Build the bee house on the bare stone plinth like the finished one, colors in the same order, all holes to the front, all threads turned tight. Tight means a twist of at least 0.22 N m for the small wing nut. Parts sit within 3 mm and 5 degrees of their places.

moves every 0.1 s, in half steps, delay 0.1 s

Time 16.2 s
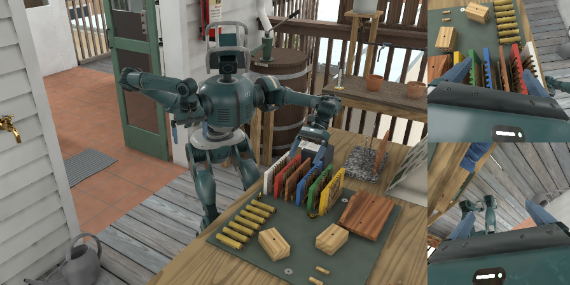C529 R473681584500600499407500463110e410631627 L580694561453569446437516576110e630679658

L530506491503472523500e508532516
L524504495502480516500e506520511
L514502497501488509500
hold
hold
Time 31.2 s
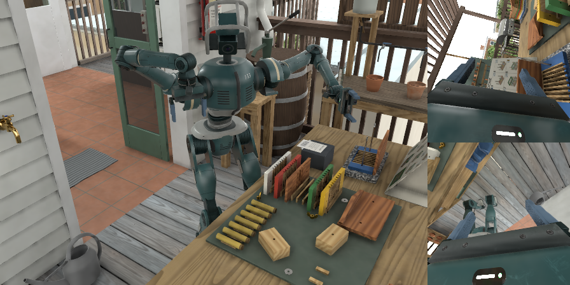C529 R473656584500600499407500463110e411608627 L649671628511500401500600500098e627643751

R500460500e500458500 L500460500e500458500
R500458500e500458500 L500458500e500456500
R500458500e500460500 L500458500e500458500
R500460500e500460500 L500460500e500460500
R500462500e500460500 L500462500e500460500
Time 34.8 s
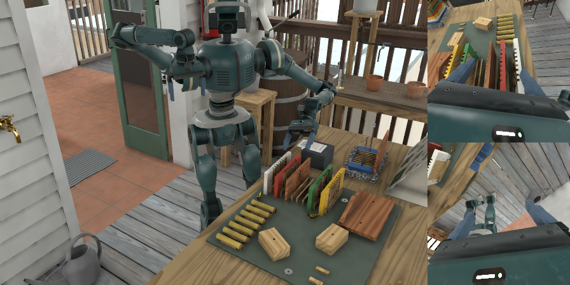C529 R473636584500600499407500463110e410587627 L574693581458556428429529564098e632674688

L447510491522490520500e455544464
L456508492518490518500e457538469
L463506495517490516500e463530476
L473506497514492512500e471522481
L479502498510496508500e478514486
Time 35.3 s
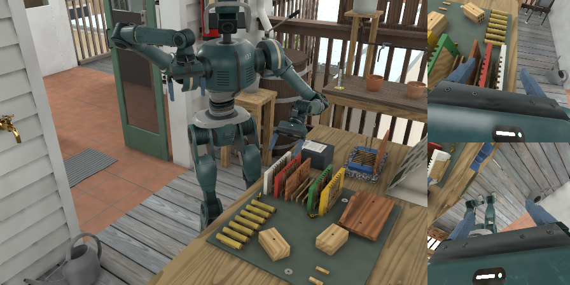C529 R473636584500600499407500463110e410587627 L561696579454561435420503560098e620685678

L487502499505498504500e486510492
hold
L499500502
L500498500500500500500
L500500500
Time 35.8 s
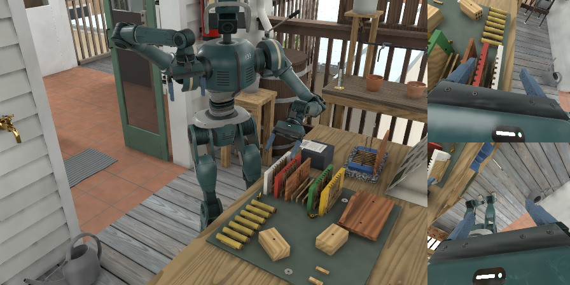C529 R473636584500600499407500463110e410587627 L559696579454562437419499559098e617688676

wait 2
L500500500500500500460
L500500500500500500460
L500500500500500500460
L500500500500500500460
L500500500500500500460
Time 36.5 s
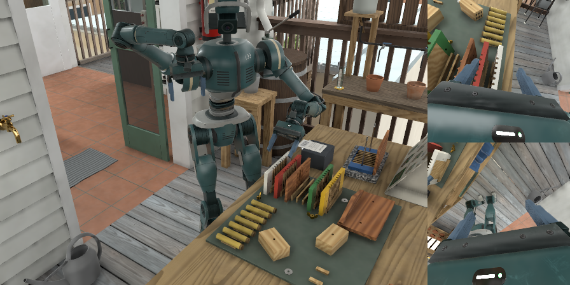C529 R473636584500600499407500463110e410587627 L559696579453562437419499559078e617688676

L500500500500500500463
hold
hold
hold
hold
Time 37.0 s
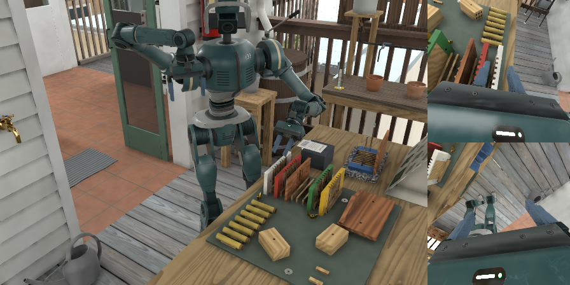C529 R473636584500600499407500463110e410587627 L559696579453562437419499559033e617688676

L500508500
L499526502
L498542504
L499546502
L500542500
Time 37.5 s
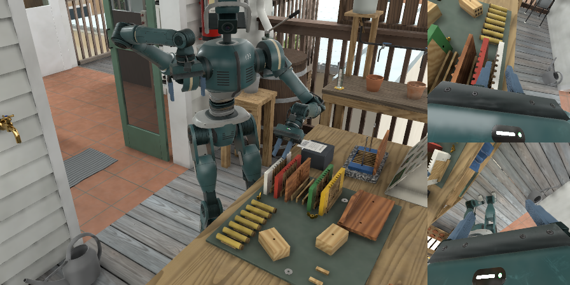C529 R473636584500600499407500463110e410587627 L559701579453562437419499559032e616689678

L498538499
L500532500
L500518500
hold
hold
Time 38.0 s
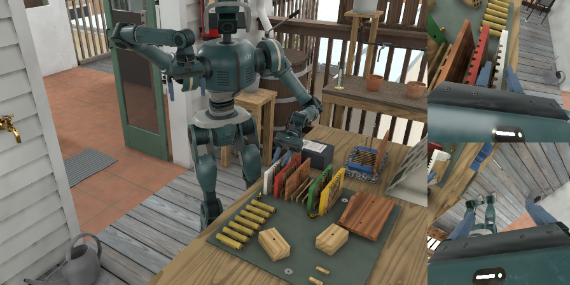C529 R473636584500600499407500463110e410587627 L559710579453562437419499559032e615692681

L500500500501500498468
hold
hold
hold
hold
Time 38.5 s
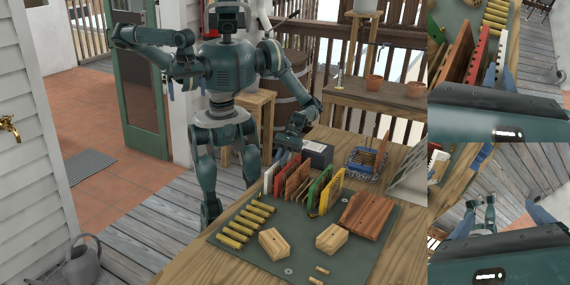C529 R473636584500600499407500463110e410587627 L559710579454562437419500559015e615692681

hold
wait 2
L500474500
L499446502
L500416500
L502400501
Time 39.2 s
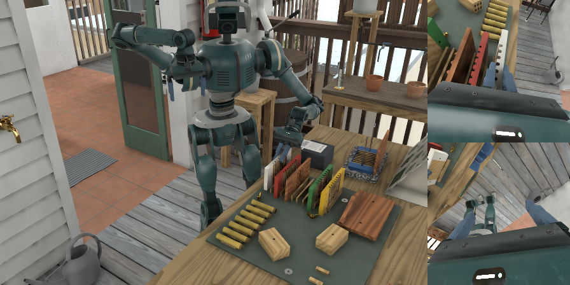C529 R473636584500600499407500463110e410587627 L559703580454563437419499559015e616690679

L513392499498502499500
L529400497496502494500
L564424492490500487500
L593452489486498481500
L610470490484498476500
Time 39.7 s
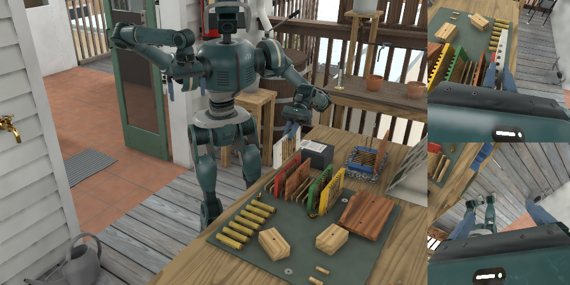C529 R473636584500600499407500463110e410587627 L569679578458562434419508559015e622680672

L616476492483498473500
L614484496481500473500
L616484499479498472500
L613486504480498470500
L613486510479498467500
